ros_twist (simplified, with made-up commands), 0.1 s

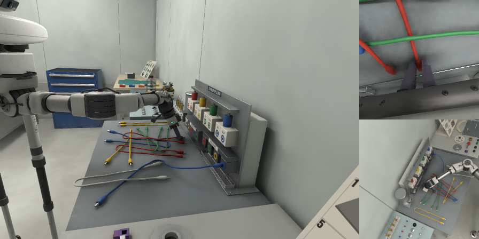R 819 302 818, 41 12 -91, -31 95 -1, 13. Base. Camera 926 -680 1240, -10 94 -32, 99 13 5

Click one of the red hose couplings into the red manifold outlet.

twist: {linear: {x: -0.027, y: -0.006, z: 0.072}, angular: {x: 0.00, y: 0.00, z: 0.00}}
gripper: {position: 0.000}
cmd_vel: {linear: {x: 0.000, y: 0.000}, angular: {z: 0.00}}
